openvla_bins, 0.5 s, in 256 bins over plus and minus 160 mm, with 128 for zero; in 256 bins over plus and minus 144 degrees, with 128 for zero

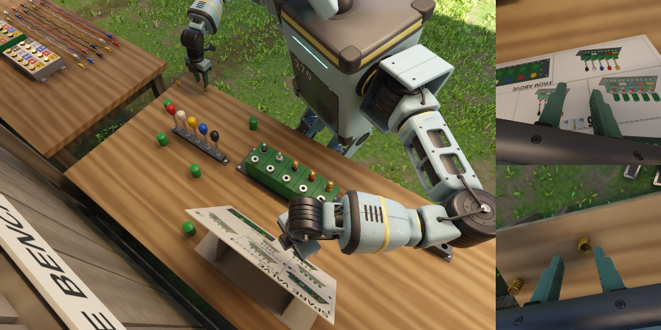R -211 -386 1238, 4 53 85, 80 49 -34, 40. L 122 215 725, 3 52 86, 48 74 -46, 32. Base. Camera 904, -3 -52 -85

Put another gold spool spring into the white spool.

135 140 147 128 128 129 93 128 128 128 128 128 128 74 128 128 128
